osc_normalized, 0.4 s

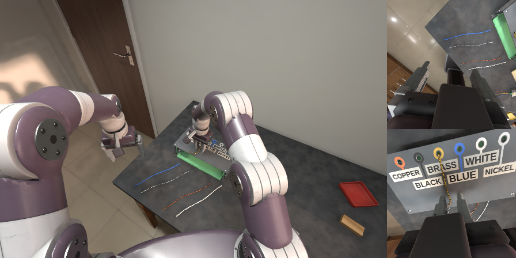R 531 -124 939, -1 0 -100, -66 -75 1, 26. L 420 162 1101, 0 0 -100, 0 -100 0, 94. Base. Camera 22 -12 1635, 67 -11 -74, -16 -99 0

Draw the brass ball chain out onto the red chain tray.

[0.015, 0.016, -0.034, 0.000, 0.000, 0.000, 0.45, 0.000, 0.000, 0.000, 0.000, 0.000, 0.000, -1.00, 0.000, 0.000, 0.000]
